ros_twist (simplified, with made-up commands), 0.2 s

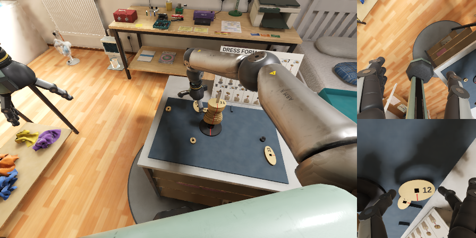R 665 -229 45, 7 -16 -98, 99 10 6, 91, tips 0 -54 145, 23 102 129, 0 55 147, -23 102 129. L 496 345 331, 1 0 -100, 40 -92 0, 126, tips 0 76 145, 23 -74 147, 0 -74 147, -23 -74 147. Base. Camera 99 -12 679, 60 -11 -79, -19 -98 0

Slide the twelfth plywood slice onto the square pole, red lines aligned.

right_twist: {linear: {x: 0.004, y: -0.017, z: -0.042}, angular: {x: 0.00, y: 0.00, z: 0.00}}
right_gripper: {position: 0.086}
right_thumb: {thumb_x: 0.000, thumb_y: 0.000, thumb_z: 0.000}
right_index: {index_x: 0.000, index_y: 0.000, index_z: 0.000}
right_middle: {middle_x: 0.000, middle_y: -0.012, middle_z: 0.000}
right_ring: {ring_x: 0.000, ring_y: 0.000, ring_z: 0.000}
left_twist: {linear: {x: 0.000, y: -0.002, z: 0.001}, angular: {x: 0.00, y: 0.00, z: 0.00}}
left_gripper: {position: 0.126}
left_thumb: {thumb_x: 0.000, thumb_y: 0.000, thumb_z: 0.000}
left_index: {index_x: 0.000, index_y: 0.000, index_z: 0.000}
left_middle: {middle_x: 0.000, middle_y: 0.000, middle_z: 0.000}
left_ring: {ring_x: 0.000, ring_y: 0.000, ring_z: 0.000}
cmd_vel: {linear: {x: 0.000, y: 0.000}, angular: {z: 0.00}}
